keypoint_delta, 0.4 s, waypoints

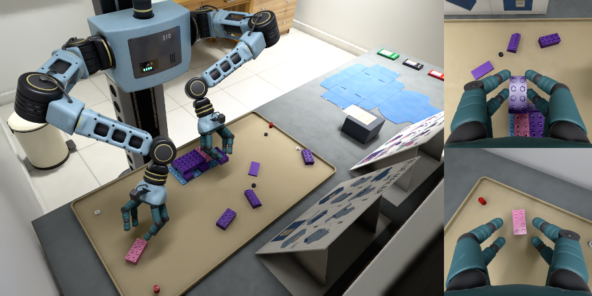R -183 719 423, -25 79 -56, -91 0 40, 45, tips 19 -31 131, 19 31 132, -19 31 131, -19 -31 131. L 29 695 692, 40 78 -49, -78 0 -62, 21, tips 19 19 131, 19 -19 131, -19 -21 132, -19 22 132. Base. Camera 805, 3 70 72, 100 -4 0

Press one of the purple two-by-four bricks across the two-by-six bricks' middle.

R474509457515496496503497492t500500500i500500501m500500500r500500500 L397516506501499500506499508i500499500m500514495r500484495 B500500500
